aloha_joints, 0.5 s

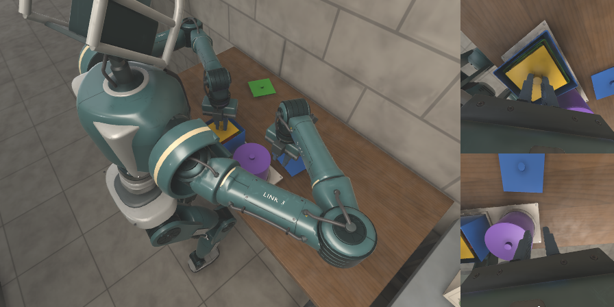R joints 109 73 -106 136 -85 87 55, 311 -262 163, 0 0 -100, 13 -99 0, 24. L joints 84 11 -88 123 -94 95 -27, 266 -15 130, 0 1 -100, 66 -75 -1, 17. Torso joints 376. Base. Camera -61 -502 811, 34 45 -83, 78 -62 -2
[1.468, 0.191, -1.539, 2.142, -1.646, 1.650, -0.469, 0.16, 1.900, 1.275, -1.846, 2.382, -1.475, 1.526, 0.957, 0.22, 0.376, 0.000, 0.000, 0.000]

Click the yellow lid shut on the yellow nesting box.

[1.444, 0.192, -1.573, 2.138, -1.689, 1.629, -0.472, 0.10, 1.900, 1.275, -1.846, 2.382, -1.475, 1.526, 0.957, 0.22, 0.376, 0.000, 0.000, 0.000]
